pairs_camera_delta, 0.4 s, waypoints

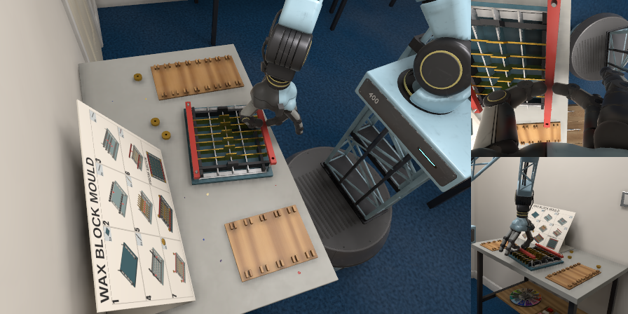R 82 -94 914, -11 50 86, 98 -9 18, 8, tips 0 -17 159, 30 101 173, 0 15 160, -30 100 173. Camera 1610, 11 -50 -86

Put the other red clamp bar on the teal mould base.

position x=+0 y=+2 z=+3 rotation rx=-0.1 ry=+0.2 rz=-0.1 grip=-8 thumb thumb_x=+0 thumb_y=+4 thumb_z=-2 index index_x=+0 index_y=+1 index_z=+0 middle middle_x=+0 middle_y=-5 middle_z=-3 ring ring_x=+0 ring_y=+0 ring_z=+0
